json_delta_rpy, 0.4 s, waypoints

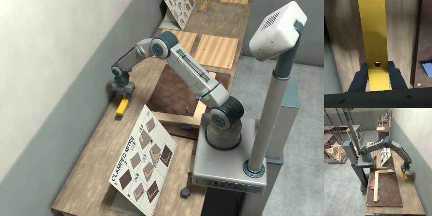R 603 -247 91, 0 0 -100, -100 8 0, 35. Base. Camera 97 906 1346, 17 -65 -74, -98 -20 -5

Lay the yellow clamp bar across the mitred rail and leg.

{"arm": {"position": {"x": -1.1, "y": -0.1, "z": 0.8}, "rotation": {"roll": -0.1, "pitch": -0.1, "yaw": 0.0}, "grip": 0.00}, "base": {"forward": -65.3, "left": 0.0, "turn_left": 0.0}}
